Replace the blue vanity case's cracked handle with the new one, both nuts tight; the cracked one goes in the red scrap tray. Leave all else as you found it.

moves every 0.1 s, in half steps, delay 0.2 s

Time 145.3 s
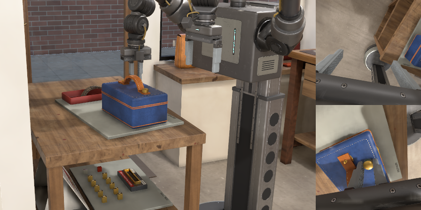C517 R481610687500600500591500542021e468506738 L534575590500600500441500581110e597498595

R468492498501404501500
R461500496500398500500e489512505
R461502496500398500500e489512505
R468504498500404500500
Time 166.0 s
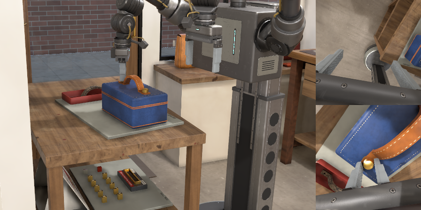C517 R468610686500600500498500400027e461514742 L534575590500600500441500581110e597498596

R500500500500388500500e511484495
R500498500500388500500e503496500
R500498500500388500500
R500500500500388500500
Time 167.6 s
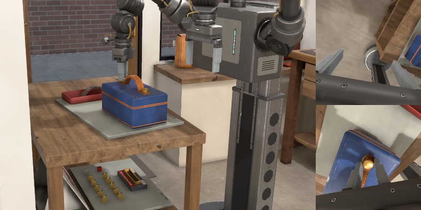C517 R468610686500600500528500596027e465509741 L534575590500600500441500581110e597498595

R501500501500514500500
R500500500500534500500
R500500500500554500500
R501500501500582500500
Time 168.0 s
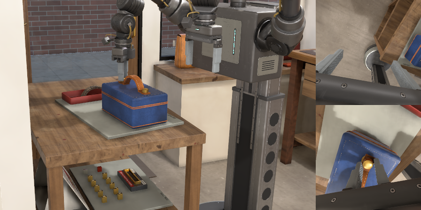C517 R468610686500600500535500594021e465509741 L534575590500600500441500581110e597498595

R501500501500602500500
R501500501500610500491
R501500501500612500500
R501500501500612500500e490514504
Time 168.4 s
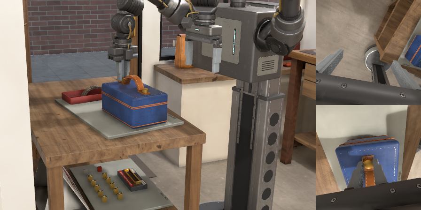C517 R468610686500600500584500554021e462512742 L534575590500600500441500581110e597498595

R501500501500612500500
R501500501500612500500
R501500501500612500500e491512503
R501500501500614500500
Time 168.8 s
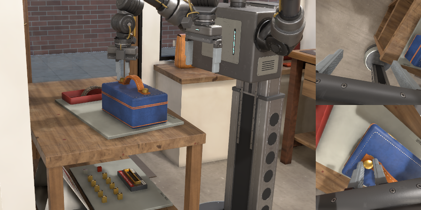C517 R468610686500600500599500484021e460515743 L534575590500600500441500581110e597498595

R501500501500612500500
R501500501499612499500e491514503
R501500501499614499500
R503500500500612500500
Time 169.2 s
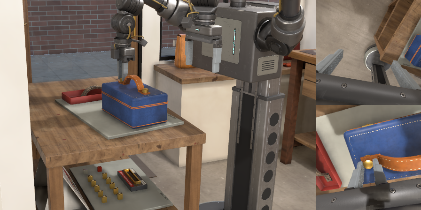C517 R468610686500600500545500411021e458519743 L534575590500600500441500581110e597498595

R503500500500612500500e494512500
R503500500500614500500e503494500
R503500500499614499500e504492502
R503500500499612499500
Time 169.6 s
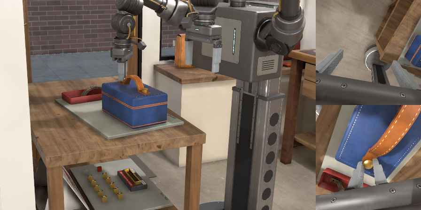C517 R468610686500600500475500403021e457521743 L534575590500600500441500581110e597498595

R503500500500612500500e497508500
R503500500500612500500e504494499
R503500500500612500500
R501500499499614499500e496506501
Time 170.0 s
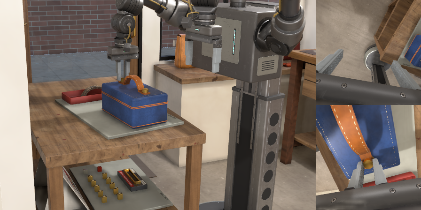C517 R468610686500600500407500464021e457521743 L534575590500600500441500581110e597498595

R501500499499610499500
R501500499499596499500
R500500500499578499500
R500500500500546500500
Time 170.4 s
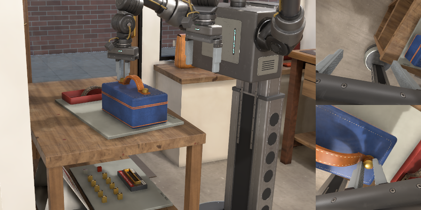C517 R468610686500600500410500543021e457522743 L534575590500600500441500581110e597498595

R500500500500516500500
hold
hold
R500500500500494500510
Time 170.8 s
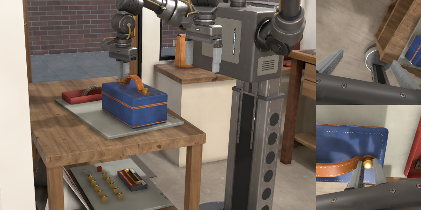C517 R468610686500600500425500566021e456524743 L534575590500600500441500581110e597498595

R500500500500486500506e503492500
R500500500500468500500
R503500500500446500500
R504500499500418500500
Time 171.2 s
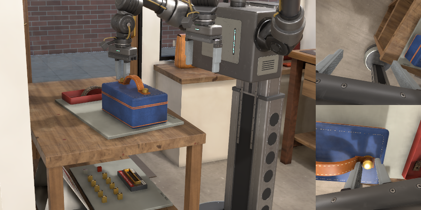C517 R468610686500600500421500561030e456523744 L534575590500600500441500581110e597498595

R501498499500396500500e508484500
R500500500500388500500
R499500501500386500500
R500500503500386500500e509484497
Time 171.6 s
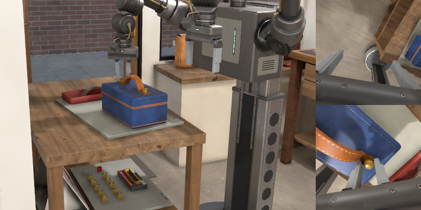C517 R468610686500600500400500501027e457521743 L534575590500600500441500581110e597498595

R500500500500388500500
R500498500500388500500
R500500500500388500500e511484498
R500500500500386500500
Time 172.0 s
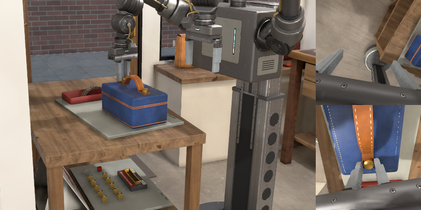C517 R468610686500600500432500427027e458518743 L534575590500600500441500581110e597498595

R500498500499388501500
R500498500499388501500
R500500503500386500500e511482498
R501500501500386500500
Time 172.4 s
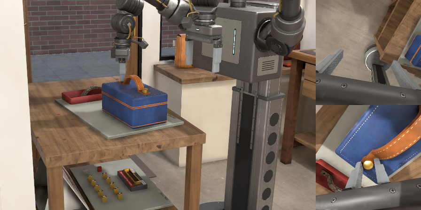C517 R468610686500600500509500400027e460515743 L534575590500600500441500581110e597498596

R500500500500386500500
R500500500500388500500
R500500500500388500500
R500500500499388501500e501498499
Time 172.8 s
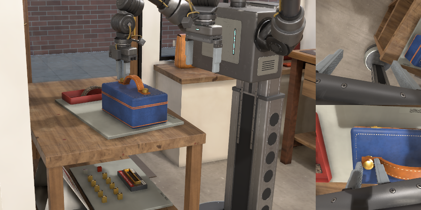C517 R468610686500600500581500441027e463512742 L534575590500600500441500581110e597498595

R500500500500388500500
R500500500500386500500
R500498500500386500500e499502501
R500498500500386500500
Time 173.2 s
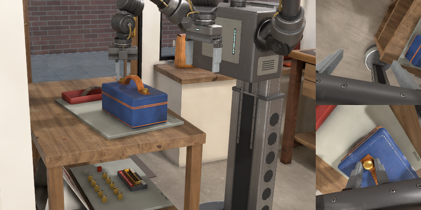C517 R468610686500600500598500520027e463511741 L534575590500600500441500581110e597498595

R500500500500386500500
R500500500500388500500e500500500
R501500501500390500500
R500500500500404500500
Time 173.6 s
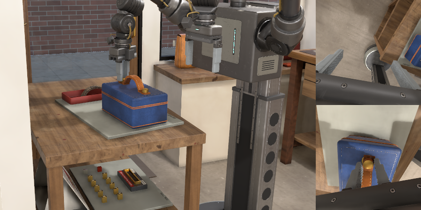C517 R468610686500600500550500586027e464510741 L534575590500600500441500581110e597498595

R500500500500422500500
R500498500500454500500
hold
R500500500500498500500
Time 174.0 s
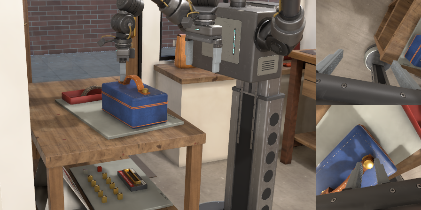C517 R468610686500600500493500600027e465509741 L534575590500600500441500581110e597498595

hold
R500500500500502500487
R500500500500506500500
R501500501500514500500
R500500500500532500500
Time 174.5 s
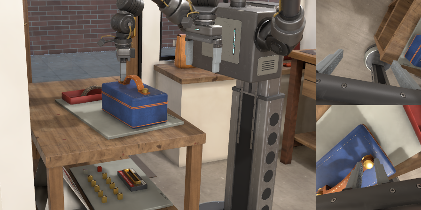C517 R468610686500600500486500599021e465509741 L534575590500600500441500581110e597498595

R500500500500554500500
R500500500500580500492
R500500500500600500500
R500500500500610500500
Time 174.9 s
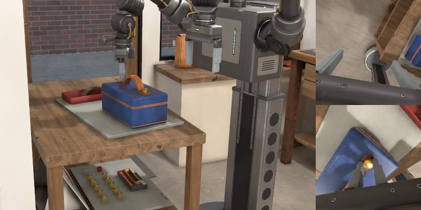C517 R468610686500600500516500599021e464510741 L534575590500600500441500581110e597498595

R501500501500612500500
R501500501500612500500
R501500501500612500500e491512503
R501500501500612500500
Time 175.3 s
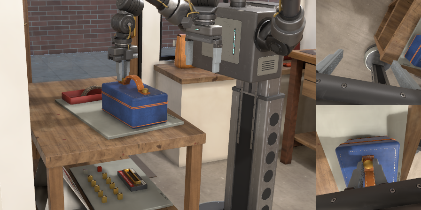C517 R468610686500600500583500556021e461514742 L534575590500600500441500581110e597498595

R501500501500610500500
R501500501500612500500e491514503
R501500501500612500500
R501500501500612500500
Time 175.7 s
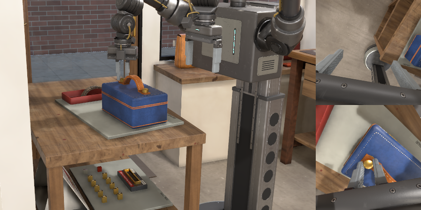C517 R468610686500600500597500477021e459517743 L534575590500600500441500581110e597498595

R501500501500612500500e494512503
R501500501500610500500
R501500501500610500500
R503500500500612500500e500500497
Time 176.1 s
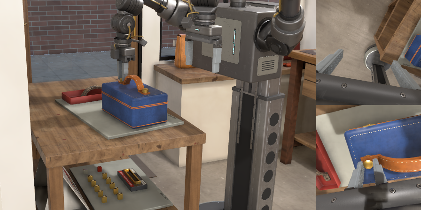C517 R468610686500600500557500418021e457520743 L534575590500600500441500581110e597498595

R503500500500612500500e504490499
R503500500500612500500
R503500500499612499500e494510503
R503500500499612499500e501494501
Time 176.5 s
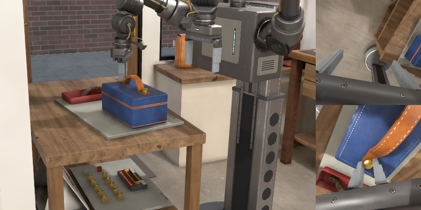C517 R468610686500600500479500402021e457520743 L534574590500600500441500581110e597498595

R503500500499610499500e504490502
R503500500500602500500
R501500501500592500500
R501500501501580499500e497506500
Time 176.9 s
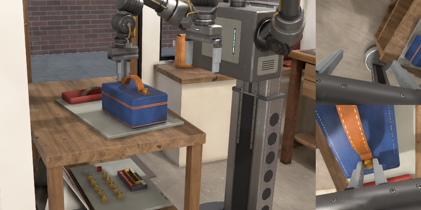C517 R468610686500600499409499458021e457520743 L534575590500600500441500581110e597498595

R501500501500570497500e506488500
R501500501500560500500
R501500501500546500500
R501500501500526500500
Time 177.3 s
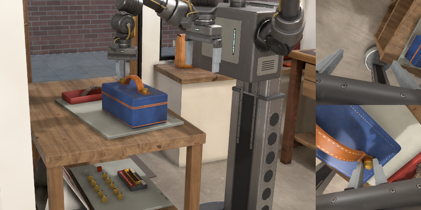C517 R468610686500600500401500512022e457520743 L534575590500600500441500581110e597498595

hold
hold
hold
R500500500500518500500
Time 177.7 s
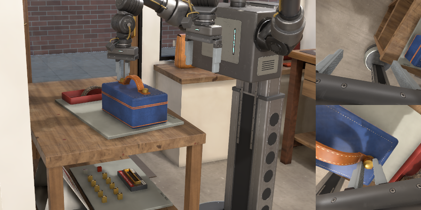C517 R468610686500600500404500529021e457521743 L534575590500600500441500581110e597498595

R500500500500536500500e500500500
R500500500500544500500
R500500500500546500500
R500500500500532500500
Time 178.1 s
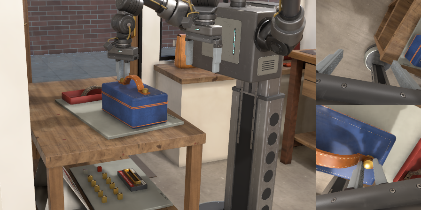C517 R468610686500600500409500540021e457521743 L534575590500600500441500581110e597498595

hold
hold
R500500500500502500500
R500500500500504500490
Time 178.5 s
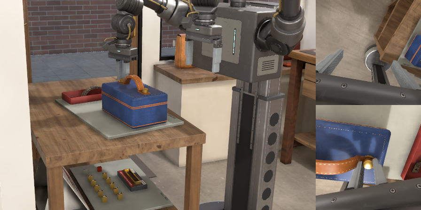C517 R468610686500600500420500560021e457522743 L534575590500600500441500581110e597498595

R500500500500510500500
R500500500500516500500
R501500501500520500500
R501500501500518500500
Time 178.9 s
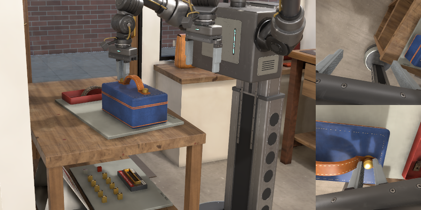C517 R468610686500600500422500562021e456522743 L534575590500600500441500581110e597498595

R500500500500512500500
hold
hold
R500500500500500500510
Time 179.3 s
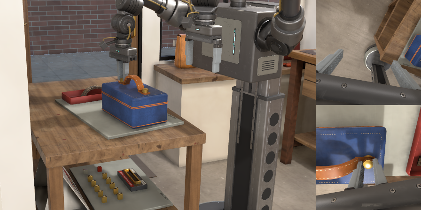C517 R468610686500600500430500571021e456522743 L534575590500600500441500581110e597498595

R500500500500500500507
hold
hold
hold
hold
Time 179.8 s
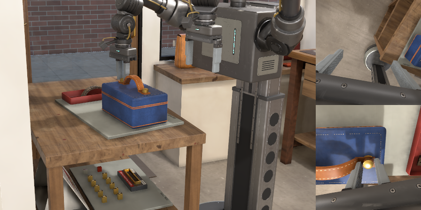C517 R468610686500600500430500572028e456522743 L534575590500600500441500581110e597498595

R500496500500498500500
R500476500500492500500
R503452500500482500500e515464510
R511426503500470500500e532434517
R524412508500462500500e543418520
R548412516500456500500e543424525
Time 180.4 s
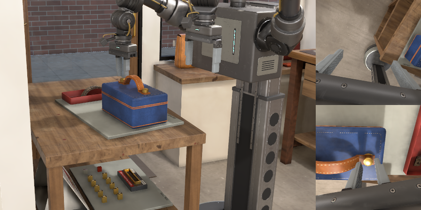C517 R468605686500600500426500567028e458519744 L534575590500600500441500581110e597498595

R571426523500454500500e536442527
R580444527500456500500e530456524
R577458526501464499500e526464519
R563470520501472499500
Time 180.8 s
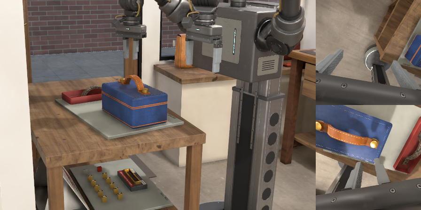C517 R478587689500600500409500540028e466503749 L535575590500600500441500581110e597498595

R545480516501480499500
R522492506
R507498502
hold
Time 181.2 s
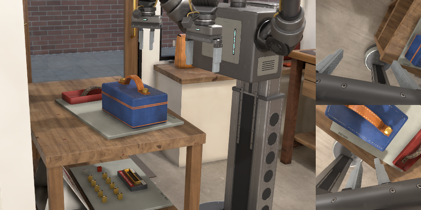C517 R491580694499600500402500519028e471497752 L535574590500600500441500581110e597498596

hold
hold
hold
hold
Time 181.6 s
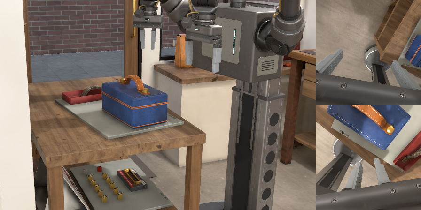C517 R492580694500600500402500519028e471497752 L534575590500600500441500581110e597498596

hold
hold
hold
hold
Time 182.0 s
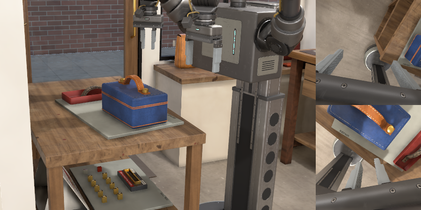C517 R492580694500600500402500519028e471497752 L534575590500600500441500581110e597498596

hold
hold
hold
hold
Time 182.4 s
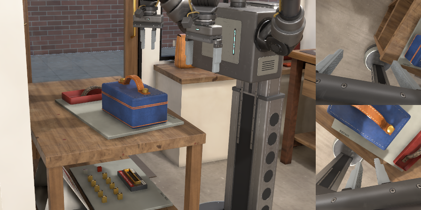C517 R492580694500600500402500519028e471497752 L534575590500600500441500581110e597498596

done
